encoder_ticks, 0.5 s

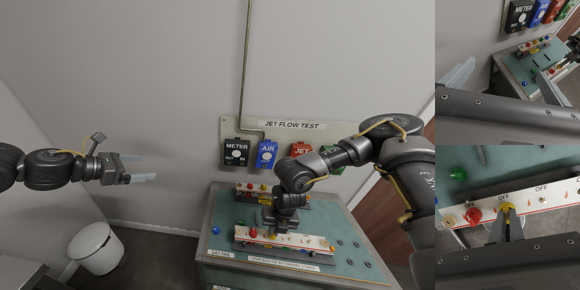R joints 102 37 -124 132 -64 -10 15, 386 -258 141, 0 0 -100, -27 -96 0, 9. L joints 63 54 -37 125 -63 -4 -83, 535 181 387, 48 -73 -49, -83 -56 1, 110. Torso joints 799. Base. Camera 138 -12 715, 83 -11 -55, -14 -99 0
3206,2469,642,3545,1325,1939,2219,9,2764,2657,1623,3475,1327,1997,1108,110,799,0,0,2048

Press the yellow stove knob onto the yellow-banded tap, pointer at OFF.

3187,2466,638,3538,1329,1916,2214,0,2764,2657,1623,3475,1327,1997,1108,110,799,0,0,2048
